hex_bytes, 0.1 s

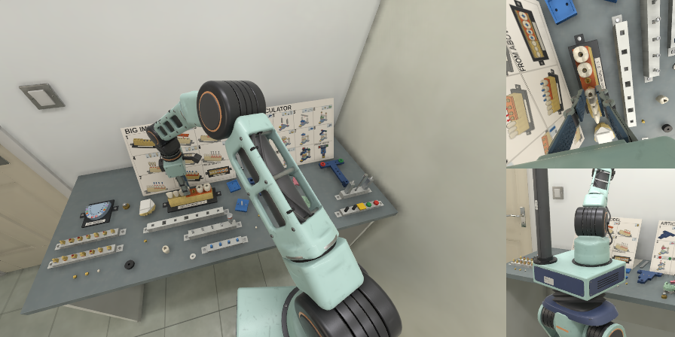R -273 651 484, 0 100 0, 29 0 -96, 25. Base. Camera 741, 0 74 67, 100 0 0

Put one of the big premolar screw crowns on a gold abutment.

80080382D800800800FFF800800800
